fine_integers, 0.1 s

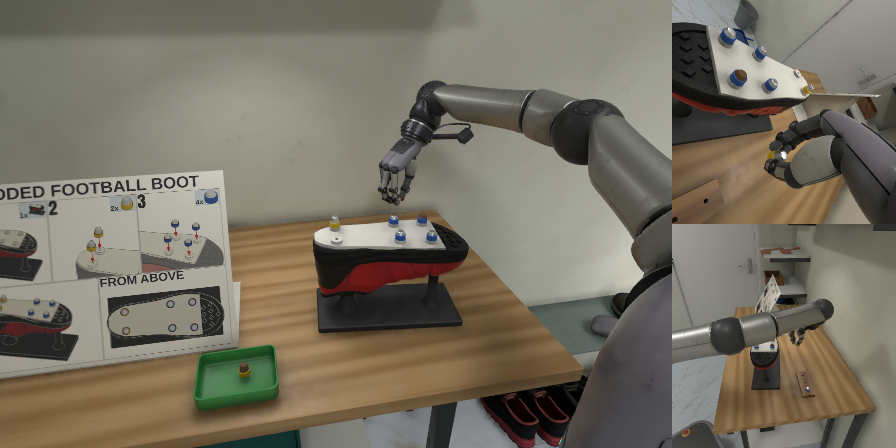R 553 -304 177, 0 0 -100, 10 100 0, 10, tips 12 29 104, 20 49 105, 5 53 105, -8 36 47. Base. Camera 101 304 510, 64 -61 -47, -70 -72 0
55321,-30390,17657,1525,31340,-7,979,1250,2869,10365,1982,4911,10495,525,5306,10492,-823,3647,4678,0,0,0

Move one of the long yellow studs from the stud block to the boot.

54667,-25891,21944,-1481,31349,11,0,1305,3914,10017,1892,4470,10337,511,4749,10281,-823,3664,4684,1,2,2
